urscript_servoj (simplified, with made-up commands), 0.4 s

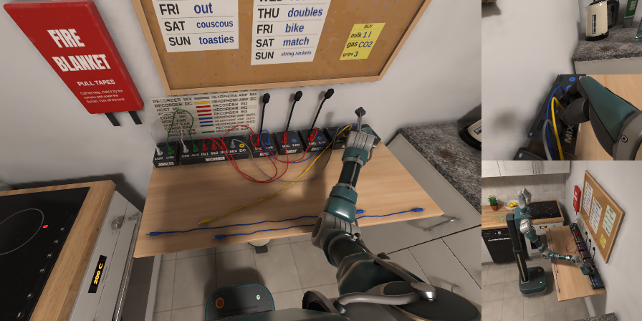R joints 28 17 31 73 -12 -45 76, 650 -559 993, 78 0 -62, 0 -100 1, 0, tips 17 37 124, 16 57 126, 7 45 62, -10 43 56, -22 42 51. Torso joints 813. Base. Head -7 52. Camera 127 -13 1528, 62 -7 -78, -12 -99 0
servoj([0.4945, 0.2925, 0.5336, 1.2721, -0.2175, -0.7931, 1.3340])
rq_move(255)
set_thumb([0.017, 0.037, 0.124])
set_index([0.016, 0.057, 0.126])
set_middle([0.007, 0.045, 0.062])
set_ring([-0.010, 0.043, 0.056])
set_little([-0.022, 0.042, 0.051])
set_torso([0.813])
set_base([0.000, 0.000, 0.0000])
set_head([-0.1207, 0.9000])

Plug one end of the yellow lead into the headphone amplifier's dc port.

servoj([0.4903, 0.2831, 0.5364, 1.2379, -0.2296, -0.7621, 1.3440])
set_thumb([0.020, 0.066, 0.110])
set_index([0.022, 0.026, 0.110])
set_little([-0.021, 0.041, 0.052])
